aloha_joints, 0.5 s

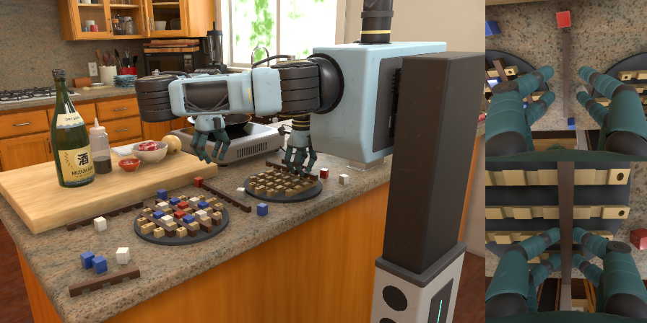R joints 98 32 -115 128 -98 69 3, 322 -73 56, 1 1 -100, 4 -100 -1, 8, tips 19 -12 130, 19 13 131, -19 12 130, -19 -12 130. L joints 84 43 -87 103 -95 90 -33, 470 155 120, 0 0 -100, -4 -100 0, 28, tips 19 22 131, 19 -22 131, -19 -22 131, -19 22 131. Torso joints 791. Base. Camera -427 784 469, 73 -61 -32, -65 -76 -2
[1.465, 0.751, -1.515, 1.793, -1.653, 1.571, -0.576, 0.25, 0.019, 0.022, 0.131, 0.019, -0.022, 0.131, -0.019, -0.022, 0.131, -0.019, 0.022, 0.131, 1.702, 0.566, -2.002, 2.227, -1.715, 1.207, 0.057, 0.07, 0.019, -0.012, 0.130, 0.019, 0.013, 0.131, -0.019, 0.012, 0.130, -0.019, -0.012, 0.130, 0.791, 0.000, 0.000, 0.000]

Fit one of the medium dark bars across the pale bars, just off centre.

[1.465, 0.751, -1.515, 1.793, -1.653, 1.571, -0.576, 0.25, 0.019, 0.021, 0.131, 0.019, -0.022, 0.131, -0.019, -0.022, 0.131, -0.019, 0.022, 0.131, 1.680, 0.560, -2.020, 2.221, -1.749, 1.192, 0.070, 0.00, 0.019, -0.001, 0.125, 0.019, -0.007, 0.121, -0.019, -0.004, 0.122, -0.019, 0.005, 0.122, 0.791, 0.000, 0.000, 0.000]
